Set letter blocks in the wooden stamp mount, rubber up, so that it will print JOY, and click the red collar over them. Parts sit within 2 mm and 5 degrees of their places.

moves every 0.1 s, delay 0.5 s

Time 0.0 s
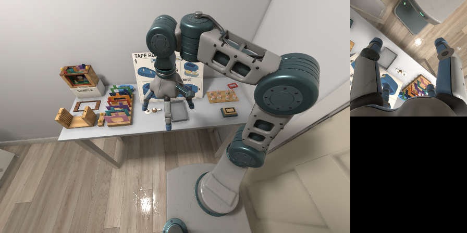C556 R490606335500600500400500496160t500407658i593500658m500593658r407500658e553550303

hold
B501500496
B503500486
B507500472
R501500501 B510500459
B513499448
B515499439
B517499433
B518499428
R501500500 B518499426
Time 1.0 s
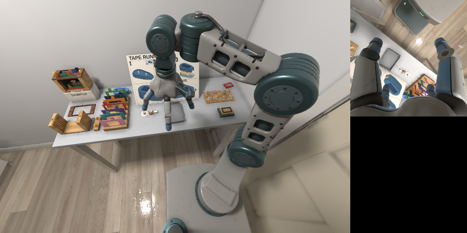C556 R491606335500600500400500496160t500407658i593500658m500593658r407500658e553550303

B518499426
B517499430
B516499436
B514499444
B512499455
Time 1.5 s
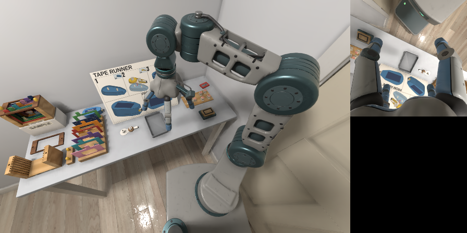C556 R491606335500600500400500496160t500407658i593500658m500593658r407500658e552550303

B509499467
B505500480
R499500499
hold
R499499500
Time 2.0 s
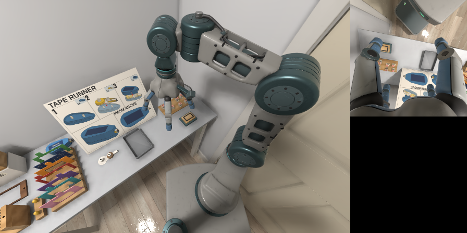C556 R491606335500600500400500496160t500407658i593500658m500593658r407500658e553550303

hold
hold
hold
Ri503500499r497500499
Ri511500495r489500495
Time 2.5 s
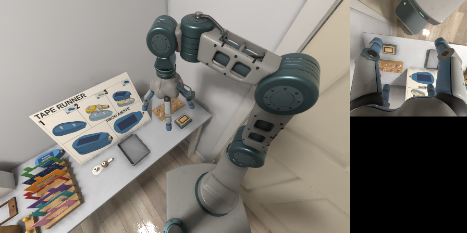C556 R491606335500600500400500496160t500407658i593500658m500593658r407500658e554550303

Ri518500490r482500490
Ri523500486r477500486
Ri515500490r485500490
Ri514500490r486500490
Ri509500492r491500492
hold
Rt500501500m500499500
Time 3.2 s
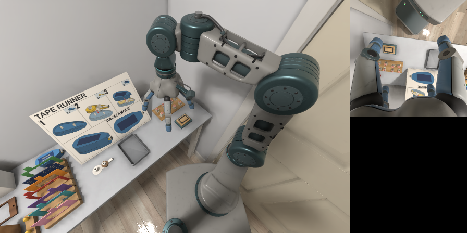C556 R491606335500600500400500496160t500407658i602500654m500593658r398500654e553550303

R499502502500504500500t500512500i501500499m500488500r499500499
R498505505500511500500e495507499
R497510510501522501500t500511499m500489499e491515498
R496516515501533501500t500511499m500490499e487522497
R493521520501541502500t500512500m500489500e485527498
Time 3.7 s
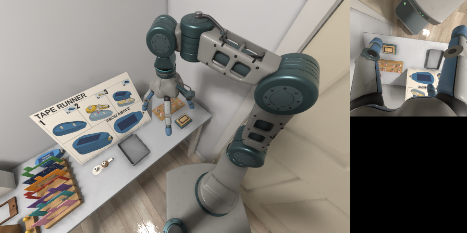C556 R491606335500600500400500496160t500407658i623500639m500593658r377500639e553550303

R491523522501546502500t500513500m500488500
R492522522502548503500t500513500m500488500
R492522522502548503500t500512500m500488500e486532509
R492523522501548503500t500512500m500488500e488529513
R493523524501548503500t500512500m500488500e490529511
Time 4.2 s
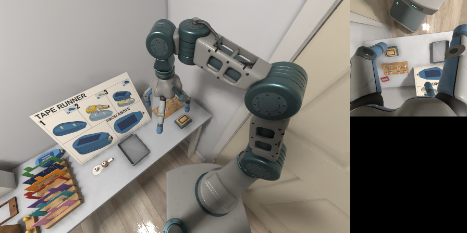C556 R489610339500600501403500526138t500422657i624500638m500579657r376500638e549555303

R493523523501548504500t500512500m500488500
R492522522501548504500t500512500m500488500
R492524523500548504500t500512500m500488500
R492524523500547504500t500512500m500488500e489536515
R492527522501546505500t500512500m500488500e492536517
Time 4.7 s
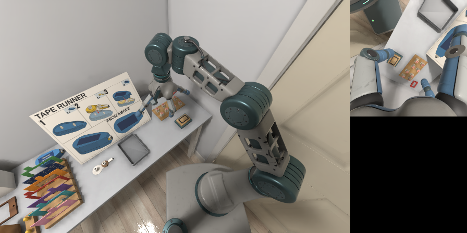C556 R485622351499600504458496591100t500442657i624500638m500562658r376500638e541571306

R493531521501544505500t500512500m500487500e495535518
R494537517500538504500t500512500m500487500e495538516
R495542513500529503500t500507500m500487500e498540513
R497538508500518502500t500505500m500489500e499535510
R499527504t500503500m500494500
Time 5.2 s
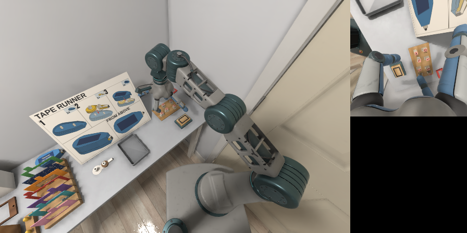C556 R481635363497600506544496590064t500461657i624500638m500544658r376500638e535588313

R500516501t500502499m500498499e500514504
R500508500t500507497i497500502m500491496r503500502e502504504
Rt500501500i500500499m500498500r500500499
R500501500i501500499r499500499
R500500500500500500500i502500499
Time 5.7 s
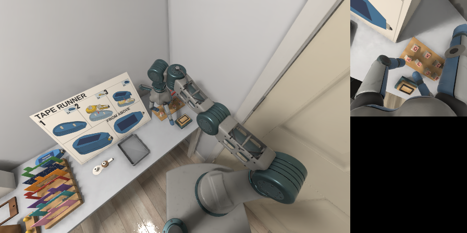C556 R478654371496600509588500548031t500476658i624500638m500526658r376500638e533608321

R500500500r499500500
hold
R499501500499496499500
R498503500497490498500
R497506501495485497500
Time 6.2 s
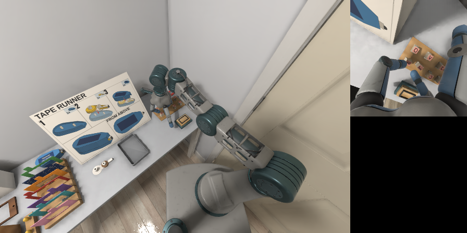C556 R478659371495599509588500547021t500480657i623500638m500520657r377500638e533612323

R497509502494481496500
R498511502495485497500
R499513500498492498500
R500511499
R500507500500500500500
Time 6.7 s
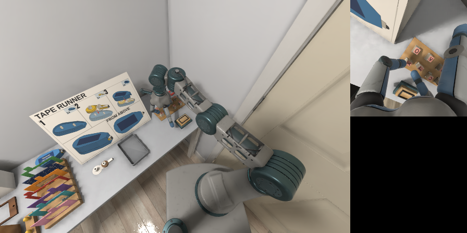C556 R478659371496600507585500553023t500479657i624500638m500521658r376500638e533610324

hold
R501501500
hold
R500500500
Rt500501500m500499500
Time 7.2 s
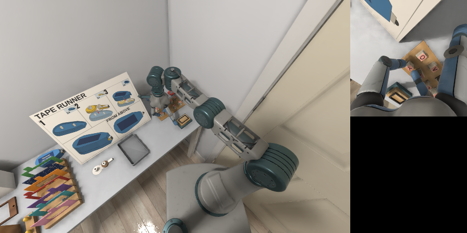C556 R477665371500600500572500569023t500479657i624500638m500521658r376500638e531609329

Rt500505500m500495500
R501501501
Rt500505500m500495500
Rt500501500
Rt500503498i499500501m500494497r501500501
Rt500507496i496500504m500488493r504500504
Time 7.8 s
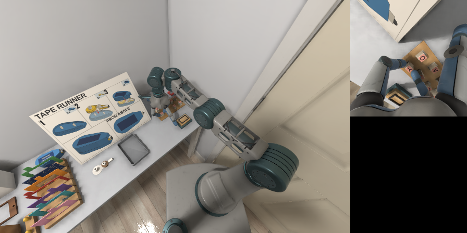C556 R477666371500600500572500569022t500479657i624500638m500521658r376500638e531609329

R500495500t500510495i493500506m500484491r507500506
R500486500i493500506m500486492r507500506
R504476498500496500500i493500505m500486493r507500506
R511468495500490500500i493500505r507500505
R524471489500479500500i493500505r507500505
R537482482500467500500i493500505r506500504
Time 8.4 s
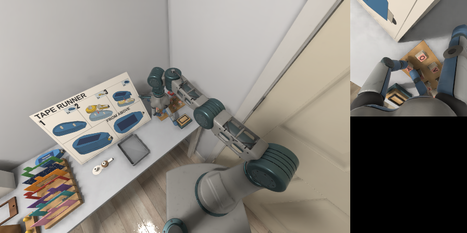C556 R477666372500600500572500569013t500484657i622500640m500516657r378500640e531610329

R543493480500459500500i493500505r507500505
R541499481500456500500i493500504r507500504e524498488
R534501485501455501500e520503490
R526501489503455501500i496500502r501500500e515506486
R520501491504457501500i495500502r503500501e512507481
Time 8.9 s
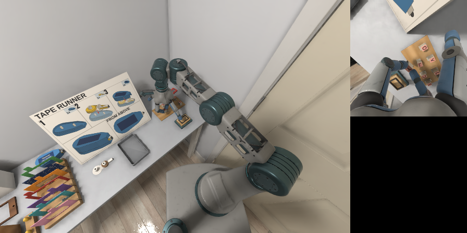C556 R484653368500600501555499583013t500484657i612500648m500516657r389500648e535598326

R516502492504460500500i495500502r505500502e509508482
R513503494504468500500e507507487
R509502496504476500500i497500502r505500502e504507490
R506503497502484500500e503505494
R503503498501491500500e501504495
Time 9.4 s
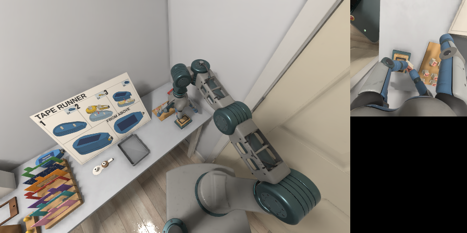C556 R502653360496600505478494597012t500484657i603500653m500516657r395500652e546600317

R502503500
R500502500500499500500
R500502500
hold
hold
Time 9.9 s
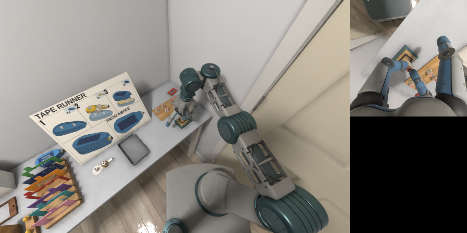C556 R507653358492599509436488576012t500484657i598500656m500516657r402500655e550603310

hold
R501500501
R502501501
R502505501
R500510501
R499512501
R500512501
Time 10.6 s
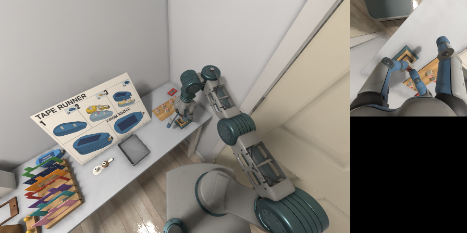C556 R507655358492599509435488575012t500484657i597500656m500516657r402500655e550605309

R500509500
R500506500
hold
hold
hold
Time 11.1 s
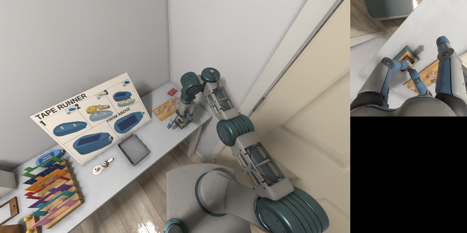C556 R508658359492599509435488575012t500484657i597500656m500516657r402500655e550609310

R500494500
R500489499
R500487499
R500489499
R501492500
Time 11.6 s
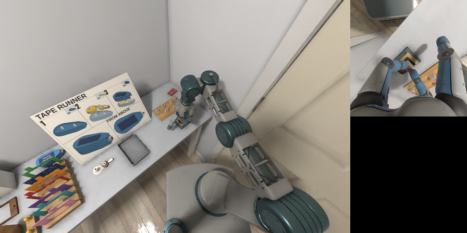C556 R508661359492599509435488575012t500484657i597500656m500516657r402500655e550611310

R501494500
hold
hold
hold
R500505501
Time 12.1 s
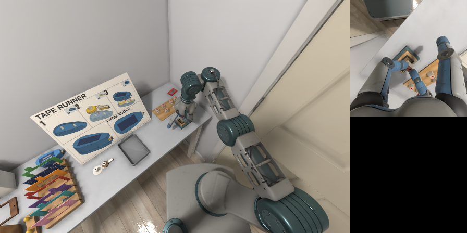C556 R508657358492599509435488575012t500484657i597500656m500516657r402500655e550607309

R500509501
R500512501
R500512501
R500510500
R500505500
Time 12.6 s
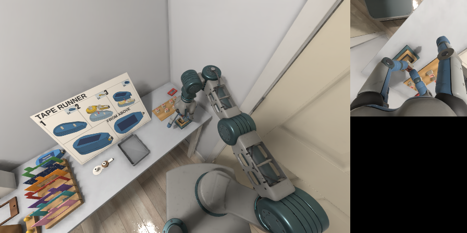C556 R508655358492599509435488575012t500484657i597500656m500516657r402500655e550605309

R500502499
R500501500499500499500
R499502500497500497500
R498502501495500496500
R497502501494500495500
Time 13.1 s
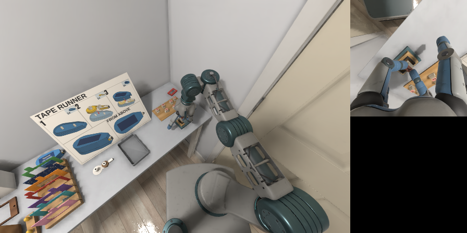C556 R508660359492599509435488575012t500484657i597500656m500516657r402500655e550611310

R497502502495500495500e496488509
R498502501497500497500
hold
hold
hold
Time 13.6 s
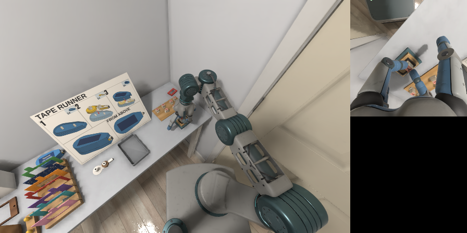C556 R508662359496600505434493575012t500484657i597500656m500516657r402500655e549609312

Rt500507497m500489495
R500501500t500502499m500496498
Rt500499500m500501500
Rt500497500m500503500
Rt500495500m500505500
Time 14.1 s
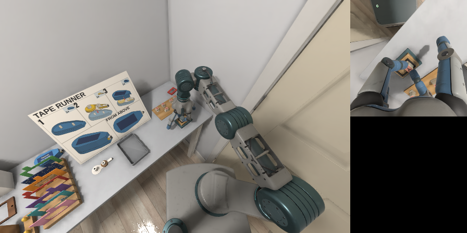C556 R507660359500600500434500575012t500484657i597500656m500516657r402500655e548604314

R500499500t500494500i513500493m500506500r488500494
R500491500i519500489r485500492
R498484501500499500500i518500488r482500489
R485481508500497500500i514500490r486500490
R470484517500495500500i510500492r488500491
R457491524500493500500i506500495r492500493
R450496528500492500500i504500496
